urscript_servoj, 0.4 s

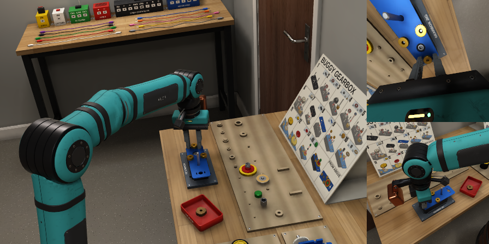R joints 8 7 100 0 73 -19, 715 -88 62, 0 -1 -100, -20 98 -1, 26. Camera -428 -597 928, 77 36 -53, 37 -93 -10
servoj([0.1327, 0.1236, 1.7409, -0.0058, 1.2707, -0.3369])
rq_move(195)

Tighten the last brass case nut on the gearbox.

servoj([0.1335, 0.1236, 1.7411, -0.0020, 1.2679, -1.3352])
